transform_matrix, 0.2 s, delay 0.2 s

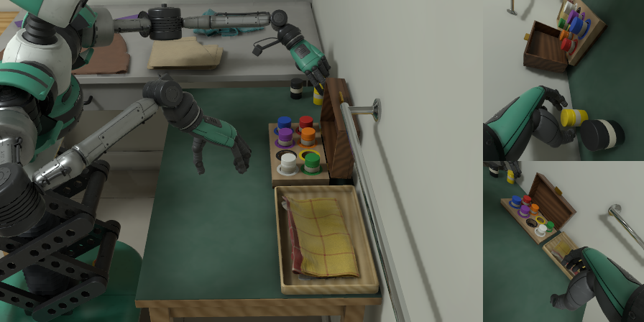R 506 -251 163, 0 0 -100, 97 25 0, 63, tips 15 8 124, 21 86 125, 4 86 125, -13 87 122, -27 89 109. L 781 287 56, 50 7 -86, -28 95 -9, 47, tips 15 -16 124, 24 -77 125, 6 -77 126, -10 -40 66, -22 -39 60. Base. Camera 560 -1279 898, -1 82 -58, 100 -1 -2
right matrix: -0.253 0.967 0.000 0.506 0.967 0.253 -0.005 -0.251 -0.005 -0.001 -1.000 0.163; gripper: 0.063; thumb: 0.015 0.008 0.124; index: 0.021 0.086 0.125; middle: 0.004 0.086 0.125; ring: -0.013 0.087 0.122; little: -0.027 0.089 0.109
left matrix: -0.819 -0.284 0.498 0.781 -0.289 0.955 0.070 0.287 -0.496 -0.087 -0.864 0.056; gripper: 0.047; thumb: 0.015 -0.016 0.124; index: 0.024 -0.077 0.125; middle: 0.006 -0.077 0.126; ring: -0.010 -0.040 0.066; little: -0.022 -0.039 0.060
base: 0.000 0.000 0.000

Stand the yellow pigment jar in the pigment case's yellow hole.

right matrix: -0.253 0.968 0.000 0.506 0.968 0.253 -0.005 -0.251 -0.005 -0.001 -1.000 0.163
left matrix: -0.819 -0.285 0.499 0.781 -0.290 0.955 0.070 0.287 -0.496 -0.087 -0.864 0.048; middle: 0.006 -0.078 0.125; little: -0.021 -0.039 0.060
